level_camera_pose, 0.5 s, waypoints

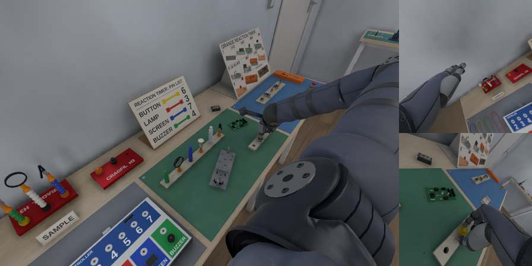R 261 574 610, 0 100 0, 32 0 95, 9, tips 15 30 125, 16 65 125, 6 43 74, -10 41 66, -21 39 60. L -357 119 143, 0 100 0, 76 0 -65, 29, tips 56 -104 74, 27 -143 97, 5 -153 102, -18 -145 97, -40 -123 85. Base. Head -50 42. Camera 602, 0 67 74, 100 0 0
R565643402500600500532500595009t500500500i500500500m500500500r500500500l500500500 L411530286500600500576500435029t500500500i500500500m500500500r500500500l500500500 B500500500 E500500

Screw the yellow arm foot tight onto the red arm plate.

R563625402500600500532500595000t502522493i503479493m501500495r500500495l501501495 L411530286500600500576500435030t501500500r500499500l500499499
